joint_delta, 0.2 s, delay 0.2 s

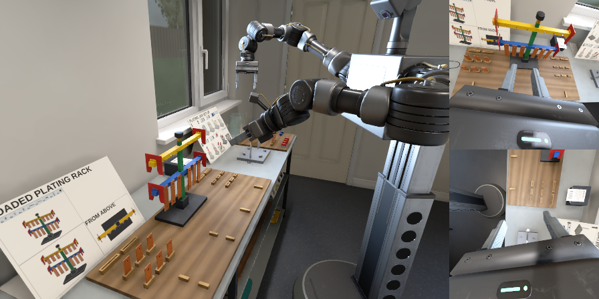R joints 130 44 -125 86 -68 44 50, 557 -337 479, 4 38 -92, 100 -8 1, 76. L joints 89 56 -89 117 -40 -26 109, 619 228 385, 71 -41 -57, -50 -87 0, 31. Torso joints 850. Base. Camera 647 1023 654, 1 -93 -36, -100 -1 1

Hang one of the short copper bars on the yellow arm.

R503504502507499498503500 L501503501506498497503500 B581504557
